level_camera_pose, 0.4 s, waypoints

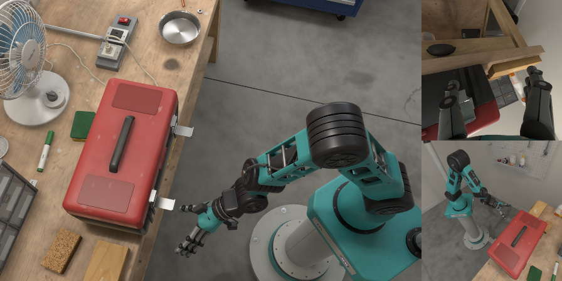R -38 1061 231, -73 64 -24, 8 -27 -96, 106, tips 0 -64 122, 19 62 123, 0 62 123, -19 62 123. Camera 1152, 3 91 42, 100 -3 0
R490765308427564476508473404106t500500500i500500500m500500500r500500500

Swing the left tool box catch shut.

R486761309427564475508473404106
